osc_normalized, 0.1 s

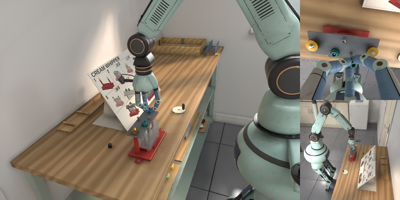R 424 32 979, -1 0 -100, -39 -92 0, 7, tips 0 -5 144, 12 7 146, -13 7 146. Base. Camera 96 679 1421, 38 -79 -49, -91 -40 -7

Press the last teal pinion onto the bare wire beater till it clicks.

[0.001, -0.005, -0.002, 0.000, 0.000, 0.000, 1.00, 0.000, 0.000, 0.000, 0.000, 0.000, 0.000, 0.000, 0.000, 0.000, 0.000, 0.000, 0.000]
